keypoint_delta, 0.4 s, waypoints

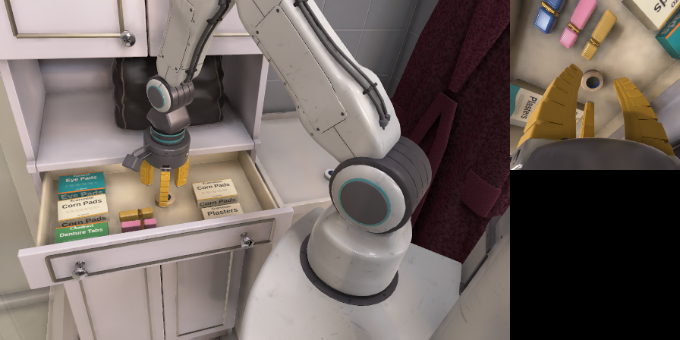R -134 564 639, -10 99 7, -93 -11 35, 57. Camera 1395, 7 61 79, 99 -11 0

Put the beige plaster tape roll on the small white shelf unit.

R500505507507496495514505489
